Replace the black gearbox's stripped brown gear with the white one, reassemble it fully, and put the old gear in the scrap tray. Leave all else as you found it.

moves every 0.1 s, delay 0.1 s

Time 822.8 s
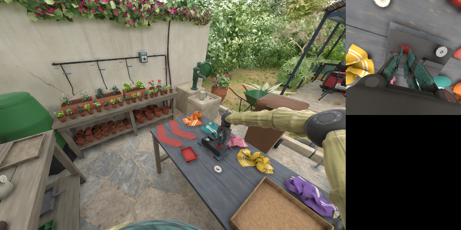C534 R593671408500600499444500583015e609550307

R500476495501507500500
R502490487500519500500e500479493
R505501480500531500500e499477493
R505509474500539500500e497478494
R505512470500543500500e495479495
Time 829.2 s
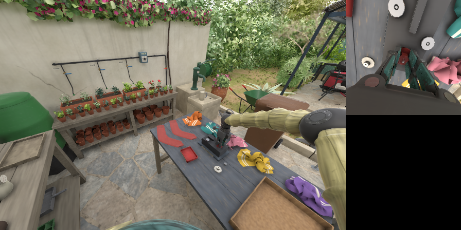C534 R593675409499600500583500556023e607551309

hold
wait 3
R500492500
R500483500
R500472499
R501468496e500476493
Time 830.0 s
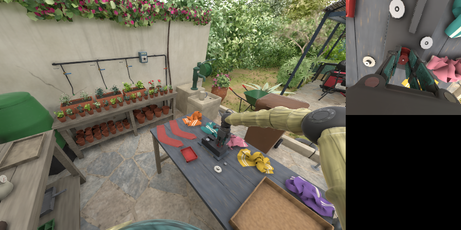C534 R593670408499600500583500556023e607547307

R504477486e504473489
R507494474e512479486
R510512461
R514524453
R514531448
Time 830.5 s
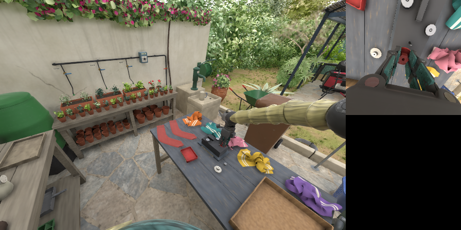C534 R597667395500600501583500556023e614536300

R514534448e516494486
R514537449e513499490
R512537454
R508536467
R505532481
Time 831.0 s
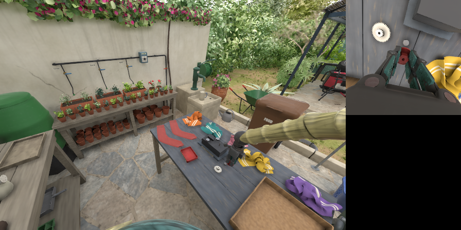C534 R604686369499600501583500556023e622537294

R502524493
R499515499
R499506500
R500501500
hold
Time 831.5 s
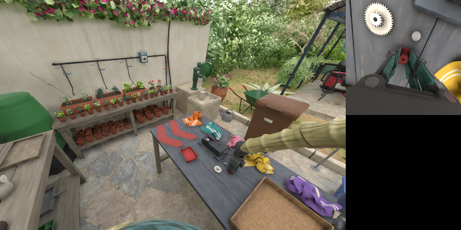C534 R605695366499600500583500556023e622542296

hold
R500500500500500499516
hold
R500500500500500500500
hold
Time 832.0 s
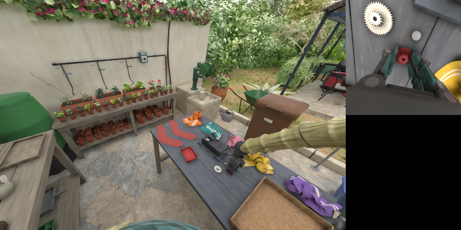C534 R605695366500600500583500556039e622541296

R500499500
R500493500
R499485502e498488497
R498474510e497484496
R497466520500500500497e497486496
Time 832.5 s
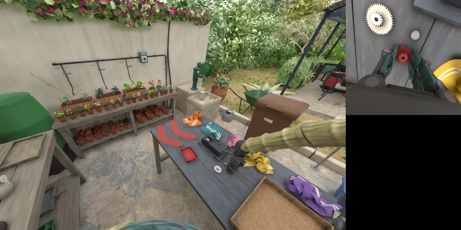C534 R605691367500600500583500556039e621537295

R495465535e495494501
R493467548e490503509
R491469554e486509514
R491472555e484513517
R491477557e480519521
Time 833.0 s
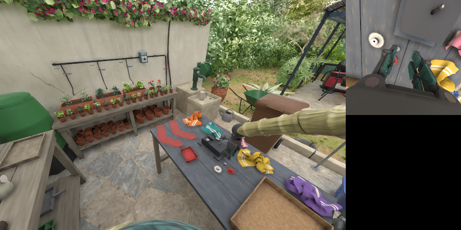C534 R602672389500600499583501556038e616539300

R492483558e476526524
R491492555
R492499550
R494503536
R497504521
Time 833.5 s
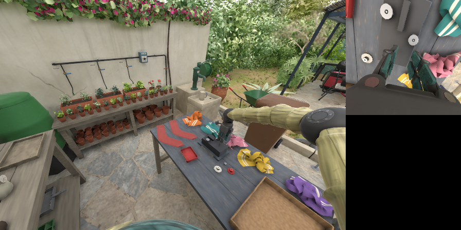C534 R597666418499600499583501556036e603556312

R499502509
hold
R499500500
hold
R500502500
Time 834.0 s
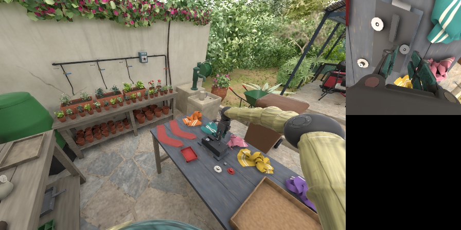C534 R597667422500600500583500556036e602558313

R501508499
R501515499
R501517499
R500515500
R500510499
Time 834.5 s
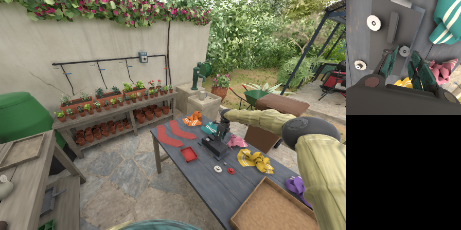C534 R597674421500600500583500556036e602563314

R499505499
hold
hold
R500499500500500500484
hold
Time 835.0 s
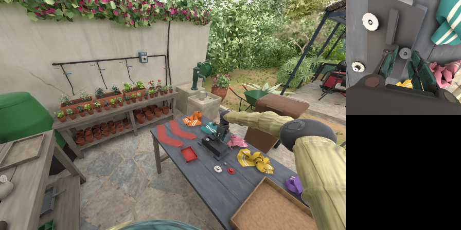C534 R597675421500600500583500556035e602564314

hold
hold
hold
hold
R500499501500492500500
R501499502500483500500e499503502
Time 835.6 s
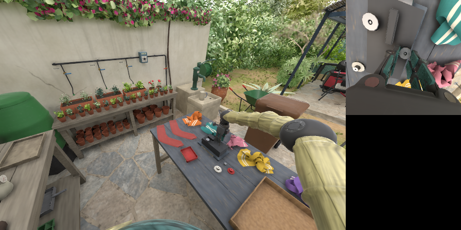C534 R597675421500600500578500562028e602564314

R501499502500480500500
R501499502500480500500
R501500502500480500500
R501500502500483500510
R500500501500497500503
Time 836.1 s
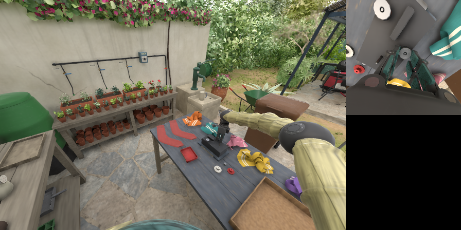C534 R598676422500600500554500584033e603567314

R499500499500511500500
R498499498500518500500
R498499497501520500500
R498500493500520500500
R497500492500519500500e498488500
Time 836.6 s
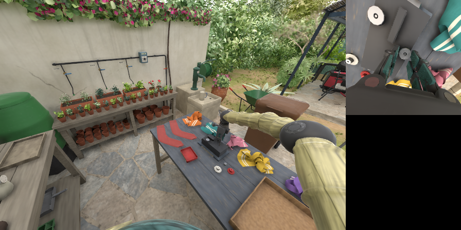C534 R597676421500600500577500564032e603564314

R486500511500512500500e487509507
R476499529e476533514
R483500527e478532513
R499501512e491515505
R517500486e519489490
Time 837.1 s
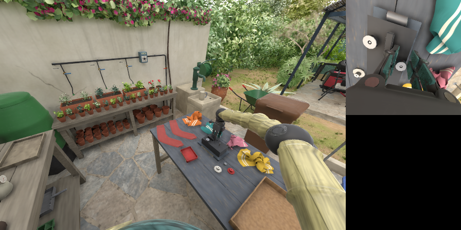C534 R592676429500600499583500556032e595573317

R525499468e535471482
R518498471
R501499487
R482499514
R473500533
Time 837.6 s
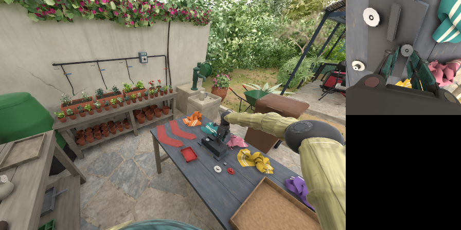C534 R594675424500600500583500555032e602566314

R482500529
R499501511
R517500485
R525499468
R517499471e528473484
